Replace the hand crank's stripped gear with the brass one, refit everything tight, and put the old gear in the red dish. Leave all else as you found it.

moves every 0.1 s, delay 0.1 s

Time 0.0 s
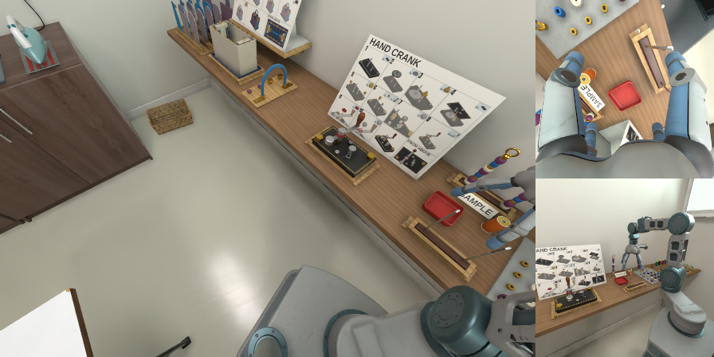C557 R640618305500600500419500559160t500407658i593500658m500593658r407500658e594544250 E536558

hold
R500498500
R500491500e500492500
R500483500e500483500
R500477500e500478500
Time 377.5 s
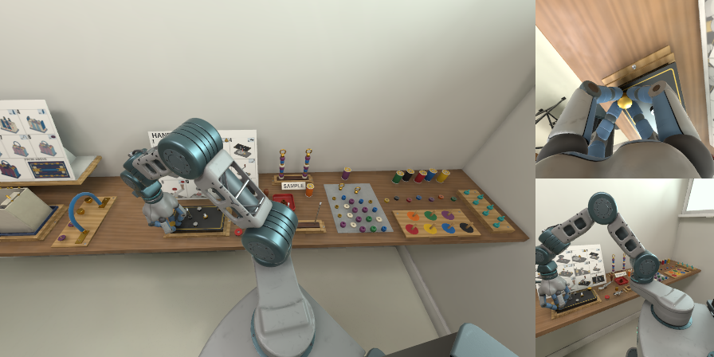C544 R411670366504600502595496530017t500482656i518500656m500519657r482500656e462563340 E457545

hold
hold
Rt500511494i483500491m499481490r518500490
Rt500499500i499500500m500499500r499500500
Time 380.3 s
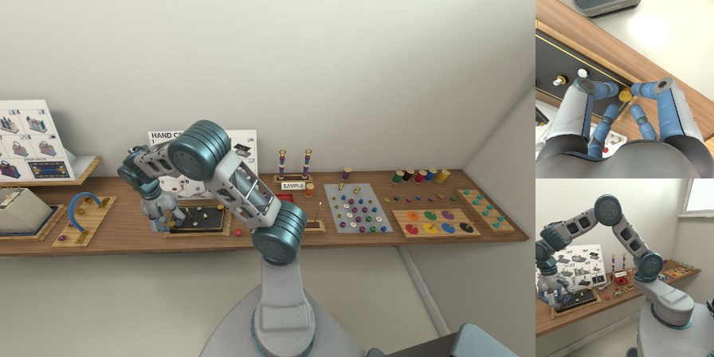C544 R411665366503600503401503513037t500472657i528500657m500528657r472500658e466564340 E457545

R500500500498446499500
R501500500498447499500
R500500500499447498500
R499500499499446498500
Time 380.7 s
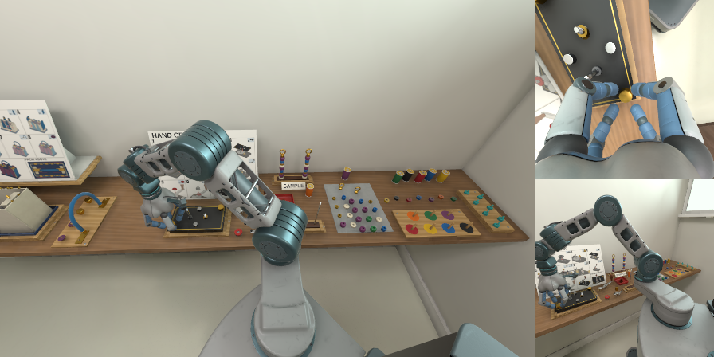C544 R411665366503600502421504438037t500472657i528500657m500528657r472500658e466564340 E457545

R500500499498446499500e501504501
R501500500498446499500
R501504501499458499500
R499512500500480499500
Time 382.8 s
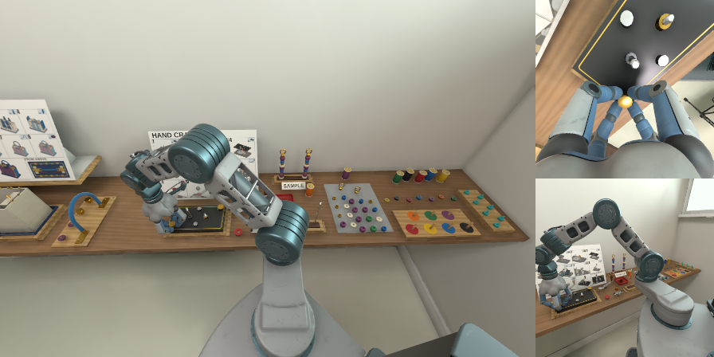C544 R411669366503600503496503400018t500482657i519500656m500519657r482500657e465567341 E457545

R500499500502548501500t500516491i475500486m500474485r526500484
R500499500502553501500t500518489i472500483m500471482r529500481e500501500
R500499500502554501500t500521488i469500480m500468479r532500478
R500499500502554501500t500522487i468500479m500467478r534500477
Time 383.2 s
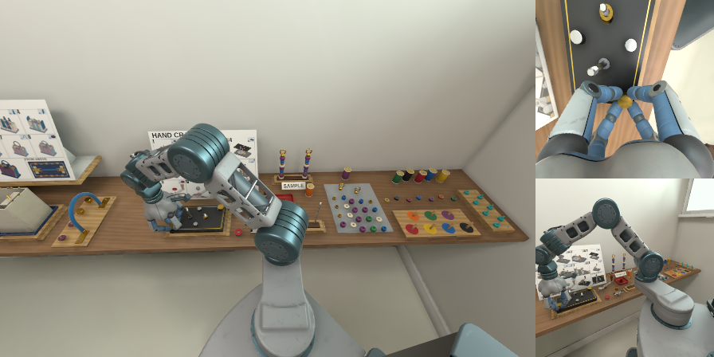C544 R411670366504600503441504419018t500482656i519500656m500519657r482500657e465567341 E457545

R500499500502554501500
R500499500502554502500
R500499500502554502500
R500499500502554501500
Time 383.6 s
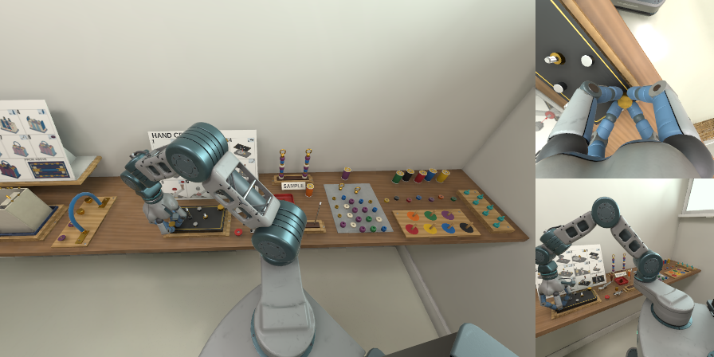C544 R411670366503600503400503497017t500482656i519500656m500519657r482500657e464566341 E457545

R500499500502554501500e500501500
R500499500502554501500
R500499500502554502500
R499499501502554501500
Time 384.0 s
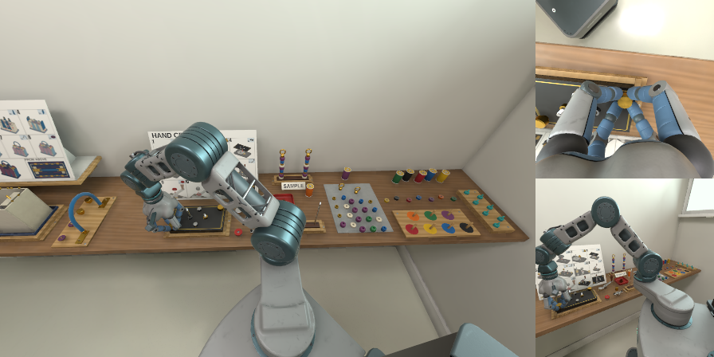C544 R411670366504600502428501569017t500482656i519500656m500519657r482500657e464566341 E457545

R499499501502553501500
R500499501502553502500
R500499501503554502500
R500499501502554501500e499500500
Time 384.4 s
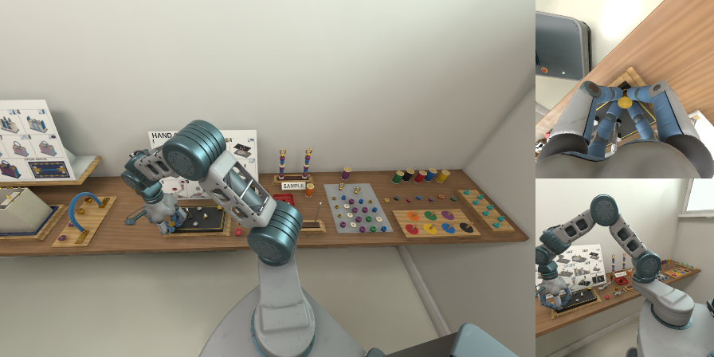C544 R411670366503600502489498599017t500482656i518500656m500519657r482500657e464564341 E457545

R500499501502554501500
R500499501502554501500
R500499501502554501500
R500499501503554501500
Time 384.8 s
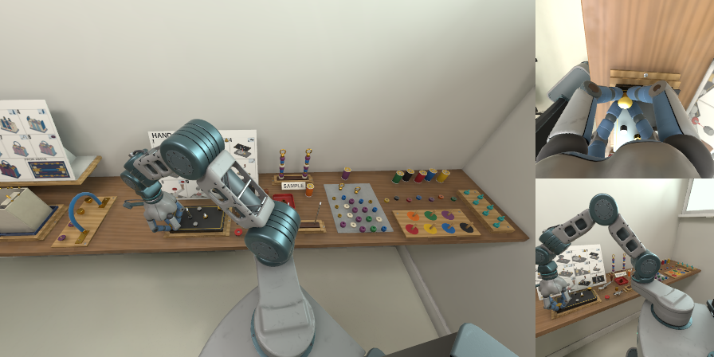C544 R411670366504600502564496577017t500482656i519500656m500519657r482500657e463564341 E457545

R500499501502542501500t500520488m499467477r534500476
R500499501501521501500
hold
hold
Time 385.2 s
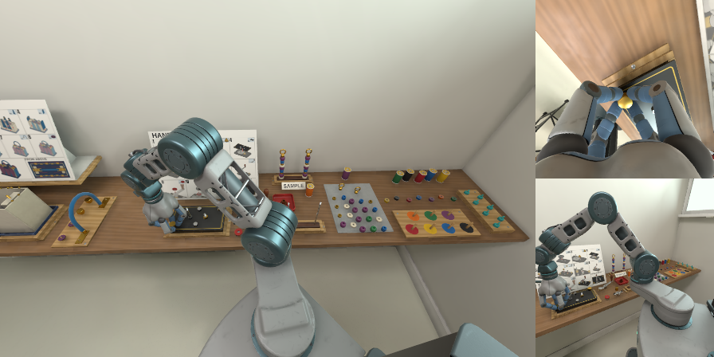C544 R411670366503600502596496529017t500482656i519500656m500519657r482500657e462563340 E457545

Rt500516492i476500486m499474484r527500484
Rt500505498i491500496m500490496r510500496
Rt500499500i501500500m500501500r499500500
Rt500497500i503500500m500503500r497500500
Rt500496499i505500499m500505499r496500499
Rt500493500i508500500m500507499r493500499
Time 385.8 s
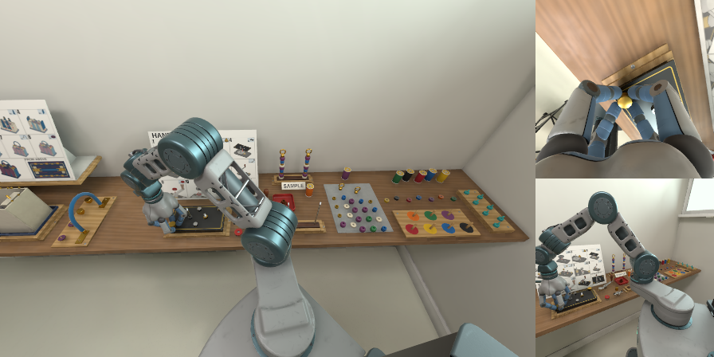C544 R410670366503600502596496529023t500479656i521500656m500522657r478500658e462563340 E457545

Rt500493501i505500501m500505500r492500500
Rt500496501i503500501r495500500
R500499500r499500501
R500492500
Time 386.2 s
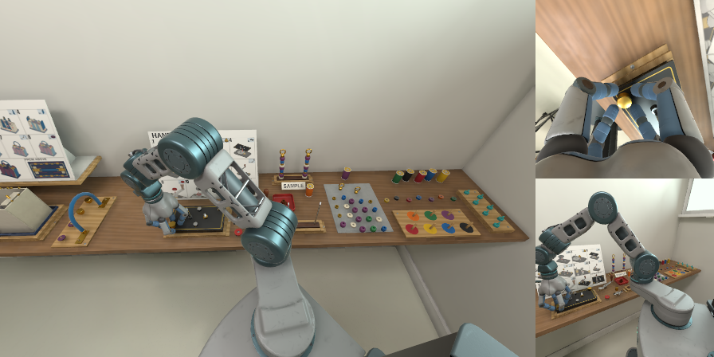C544 R411670366503600502596496529035t500473657i527500657m500527657r471500657e462563340 E457545

R500485500500496500500
R500488500499478499500e507499499
R501496500499458498500t500499501e504502500
R501500500498448498500e502503501
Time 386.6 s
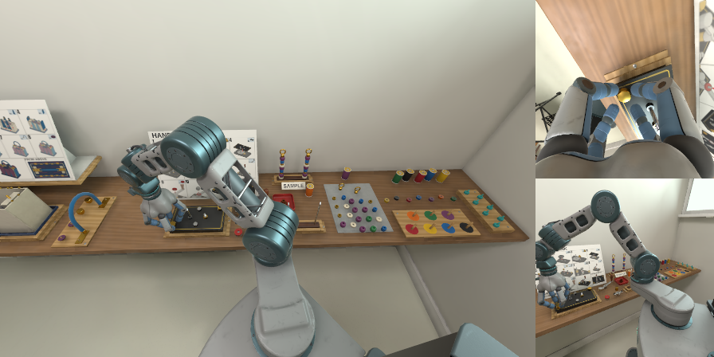C544 R410665366503600502587496549035t500473657i527500657m500527657r472500658e464562340 E457545

R500500499498447499500
R500500500498447499500
R500500501498446499500
R499500500498446498500
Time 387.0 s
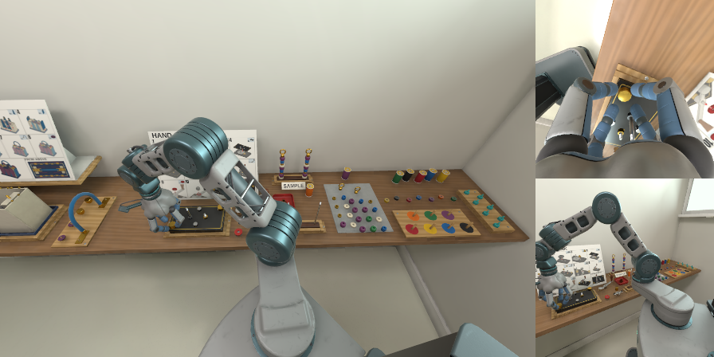C544 R411665366503600502526497597036t500472658i527500657m500527657r472500658e465562340 E457545

R500500500498446498500
R500500500498446499500
R500500500498447499500
R500500500498447499500e503503501
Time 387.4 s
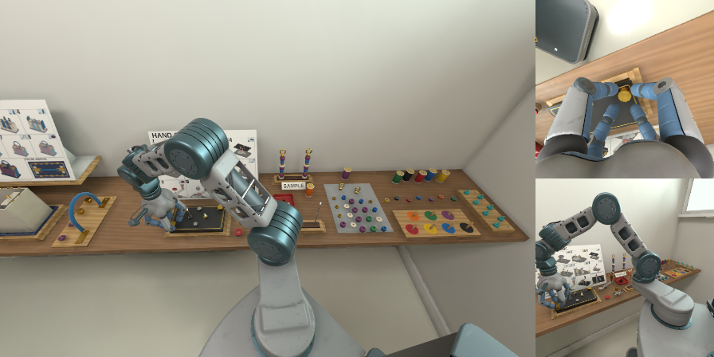C544 R411665366503600502448500586036t500472658i527500657m500527657r472500658e465563340 E457545

R500500500498446498500
R501500500499446498500
R500500500499447499500
R500500500498447499500
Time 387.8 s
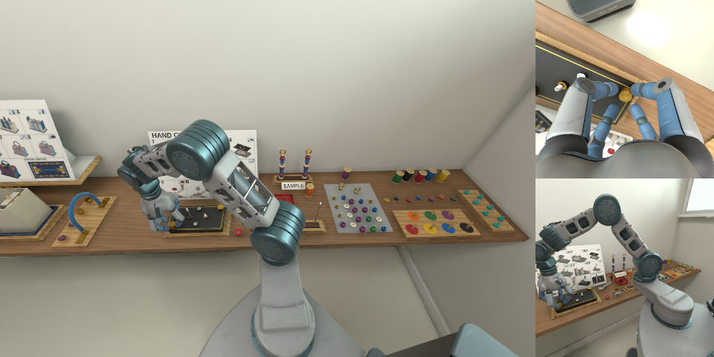C544 R411665366504600503403503523036t500472658i527500657m500527657r472500658e466564340 E457545

R500500500498446498500
R500500500498446498500e503503500
R499500499498446499500
R500500500498447499500
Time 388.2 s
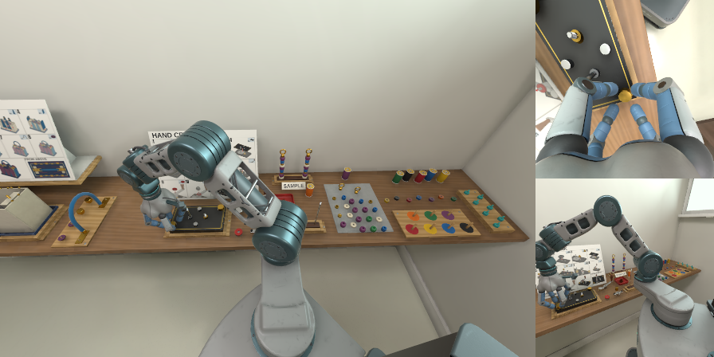C544 R411665366504600502416504446036t500472658i527500657m500527657r472500658e466565341 E457545

R499500500499447499500
R500500500499446499500
R501501500499450498500
R500508500499469499500
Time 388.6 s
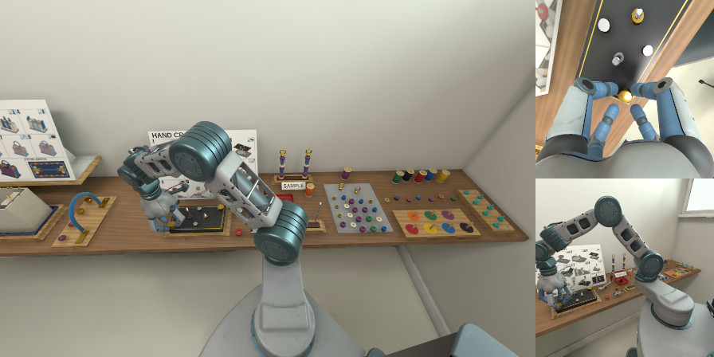C544 R411665366503600503479503402036t500472658i527500657m500527657r472500658e467565341 E457545

R499514500499488500500
R501511500500498500500
R501504500
hold
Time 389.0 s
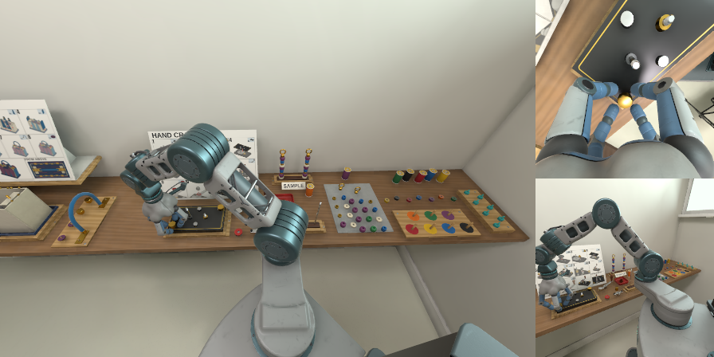C544 R411670366504600502498503400036t500472658i527500657m500527657r472500658e465567341 E457545

hold
Rt500506500i496500501m500496501r506500500
hold
Rt500506499i496500500m500495500r506500499
Rt500506500i494500500m500494500r506500500
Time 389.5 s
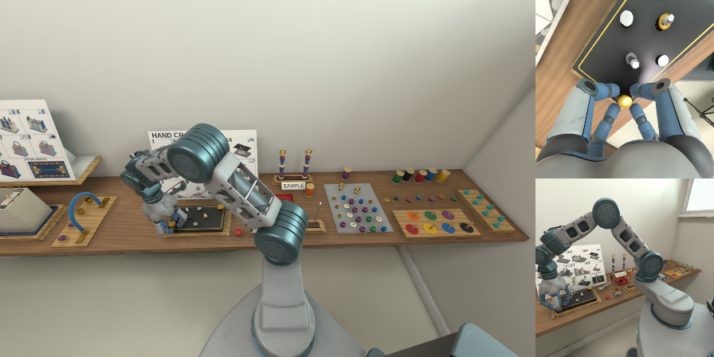C544 R411670366504600503498503400030t500476658i525500658m500525658r476500658e465566341 E457545

Rt500505500i494500500m500494500r506500500
Rt500499500i495500500m500499500r501500500
Rt500509495i487500493m500486493r514500493
Rt500518490i474500484m500473484r527500484
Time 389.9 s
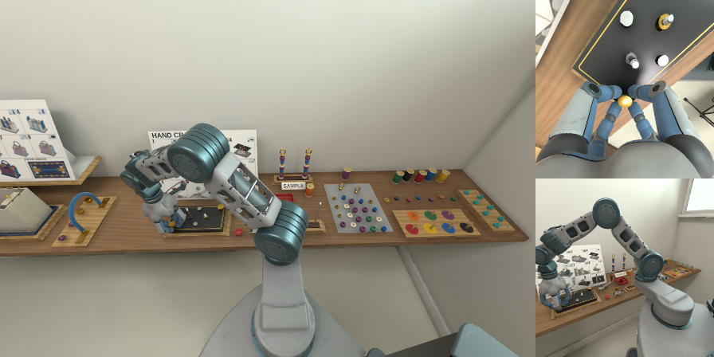C544 R410669366503600503498503400023t500479658i521500659m500522659r479500659e465566341 E457545

R500500500500504500500t500519490i473500483m500472483r529500482
R500500500501522501500t500516491i475500485m500474485r526500484e502502500
R500499500502542501500t500517491i474500484m500473484r527500484
R500499500502552501500t500519489i471500481m500470481r529500481
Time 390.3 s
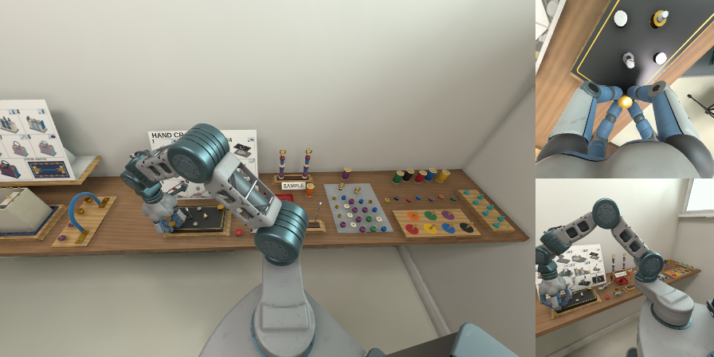C544 R411670366503600503485503401019t500482656i519500657m500519657r482500657e465567341 E457545

R500499500502554501500t500521488i468500478m500467478r533500478
R500499500502554502500t500522487i467500477m500466477r534500477
R500499500502554502500
R500499500502554501500m500468478e500501500
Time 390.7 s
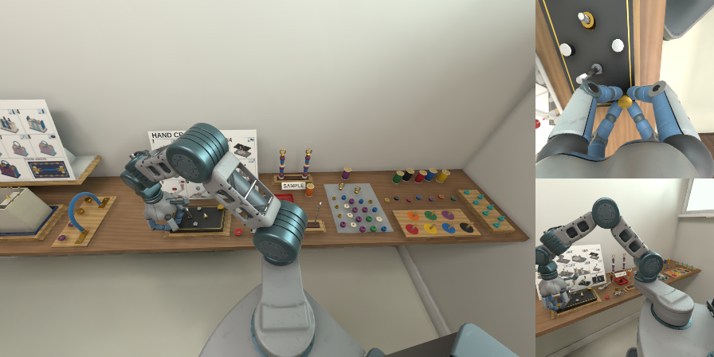C544 R410670366503600503420504441017t500481657i519500657m500518656r482500657e465566341 E457545

R500499500502554502500
R500499500502554502500
R500499500502554501500
R500499500502553501500
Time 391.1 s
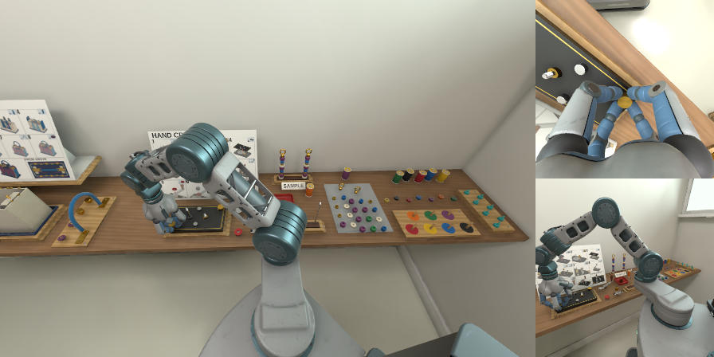C544 R411670366503600503400503507017t500482656i519500657m500518656r482500657e464566341 E457545

R500499500502553502500
R500499500502554502500
R500499501502554502500
R500499501502554501500e500500500
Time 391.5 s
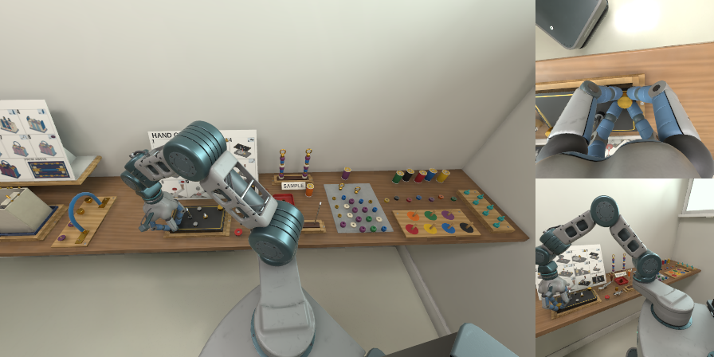C544 R411670366503600502443500582017t500482656i518500656m500518656r482500657e464565341 E457545

R500499501502554501500
R500499501502554501500
R500499501503554501500
R500499501503554501500
